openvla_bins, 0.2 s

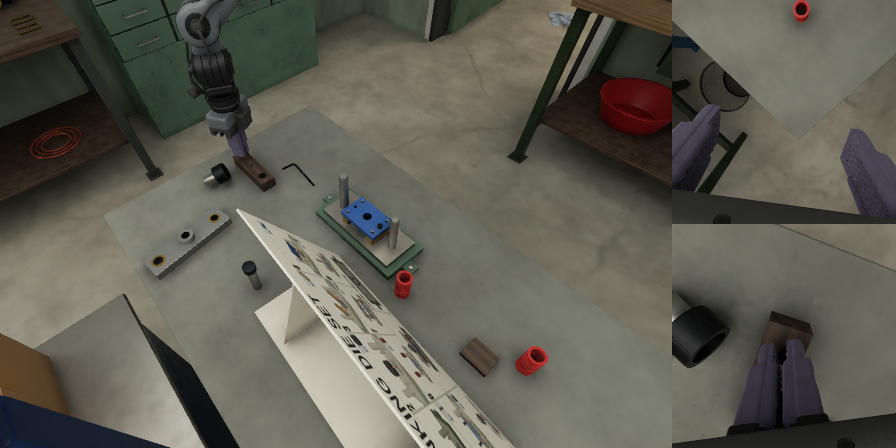R -228 -178 879, 5 61 79, 34 -76 56, 8. L 418 55 335, -9 66 74, 28 -70 66, 94. Base. Camera 627, -5 -61 -79

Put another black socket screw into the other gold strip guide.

127 120 117 128 128 128 1 128 128 128 128 128 128 255 128 128 128
